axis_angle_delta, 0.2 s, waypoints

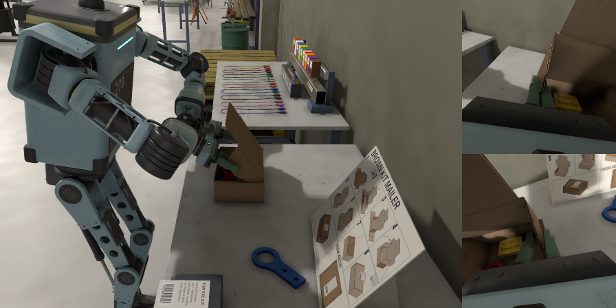R 446 -112 134, 87 -6 -49, -8 -100 -1, 22. L 463 117 126, 98 -5 -20, -5 -100 1, 3. Base. Camera 444 -1153 725, -1 88 -47, 100 1 1

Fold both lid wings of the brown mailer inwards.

right position: -1.3 0.0 0.8; rotation: 0.07 0.96 0.27 1.9
left position: -0.1 0.1 -0.2; rotation: 0.02 0.77 0.63 0.5; gripper: 0.5
base: 0.0 0.0 0.0
